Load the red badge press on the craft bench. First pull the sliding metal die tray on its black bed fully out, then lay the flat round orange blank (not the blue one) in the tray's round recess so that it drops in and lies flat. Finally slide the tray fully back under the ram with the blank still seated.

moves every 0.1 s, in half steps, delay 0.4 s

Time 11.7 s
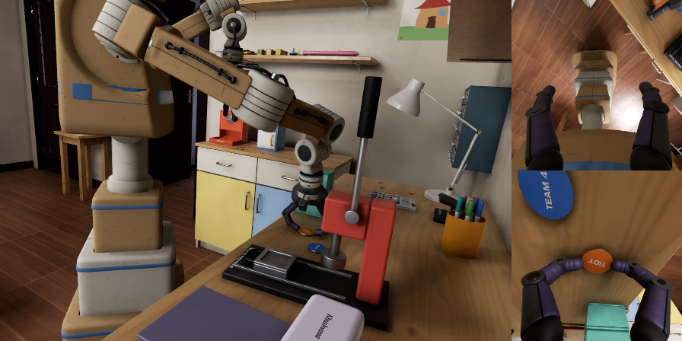C514 R541590453507598516408500540038t500473630i500527630e502505404 L482519493500600500526500403126t500575646i500426647e463441543

R496472497
R492466493i500496499
R487458484t500502499i500498499
R480450477e502464462
R469450460e499450444
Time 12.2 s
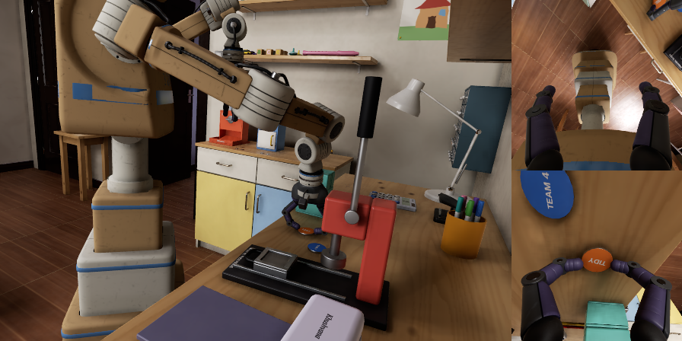C514 R541589453507598516408500540037t500473630i500527630e502504404 L482519493500600500526500403126t500575646i500426647e463441543

R456456440t500501500i500497499e488452427
R446472427e473468417
R442486422t500502500i500496499
R440492419
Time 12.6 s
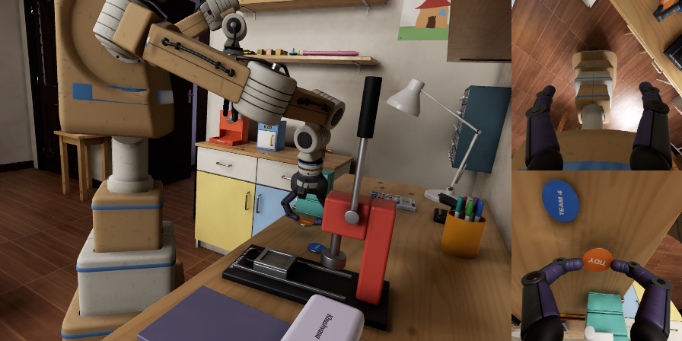C514 R539581450508598516408501540037t500473630i500527630e502500398 L482519493500600500526500403126t500575646i500426647e463441543

R441494416t500503499i500495499
R442494415i500494498
R448494417i500495499
R463494420t500502499i500497499
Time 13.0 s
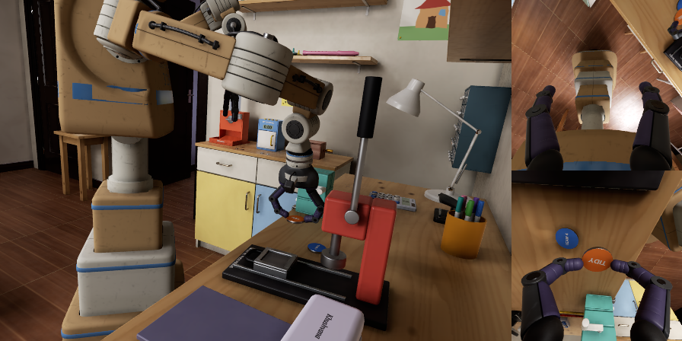C514 R529575435508598516408501540037t500473630i500527630e497492380 L482519493500600500526500403126t500575646i500426647e463441543

R480496426
R499502439
R506508453
R506512474
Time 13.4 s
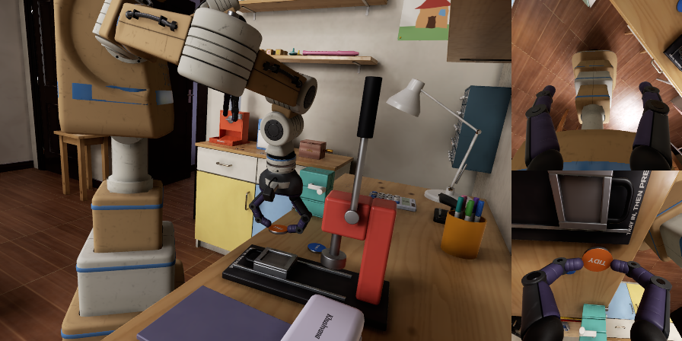C514 R517574417508598516408501540037t500473630i500527631e484489363 L482519493500600500526500403126t500575646i500426647e463441543

R501514490
R499516498
R498512501
R498506501
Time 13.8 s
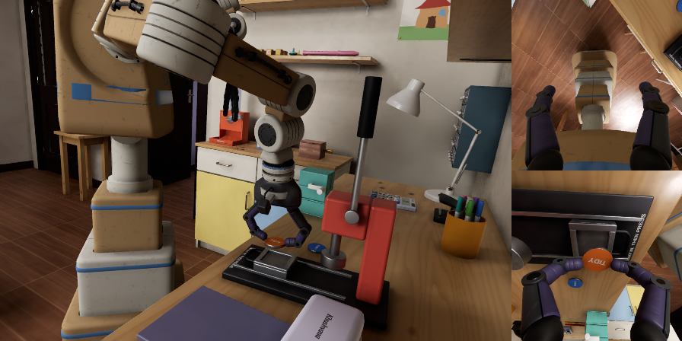C514 R516575403507598516408500540037t500473630i500527631e476486357 L482519493500600500526500403126t500575646i500426647e463441543

hold
hold
hold
hold
